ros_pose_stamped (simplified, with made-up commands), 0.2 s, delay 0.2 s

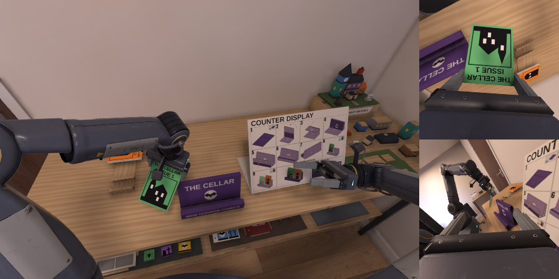R 425 -271 992, 0 100 0, 88 1 -48, 110. L 436 166 962, 18 23 -96, 21 94 27, 105. Base. Camera 54 4 1481, 72 4 -70, 6 -100 0
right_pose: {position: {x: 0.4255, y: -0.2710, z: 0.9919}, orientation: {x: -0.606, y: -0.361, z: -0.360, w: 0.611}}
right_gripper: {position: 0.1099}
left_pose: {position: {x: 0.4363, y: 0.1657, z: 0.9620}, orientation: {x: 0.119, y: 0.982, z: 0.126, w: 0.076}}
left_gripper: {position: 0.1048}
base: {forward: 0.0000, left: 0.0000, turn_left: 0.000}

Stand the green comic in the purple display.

right_pose: {position: {x: 0.4255, y: -0.2712, z: 0.9919}, orientation: {x: -0.607, y: -0.361, z: -0.360, w: 0.610}}
left_pose: {position: {x: 0.4291, y: 0.0933, z: 0.9708}, orientation: {x: -0.070, y: 0.957, z: 0.076, w: 0.269}}
left_gripper: {position: 0.0987}
base: {forward: -0.0002, left: -0.0002, turn_left: 0.000}
